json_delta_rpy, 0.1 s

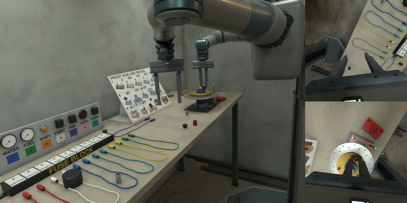R 405 -265 129, 0 0 -100, -100 -9 0, 18. L 428 312 185, 0 0 -100, 91 42 0, 70. Base. Camera 130 1095 394, 42 -88 -24, -91 -41 -9

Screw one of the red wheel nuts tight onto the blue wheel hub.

{"right": {"grip": 0.26}}
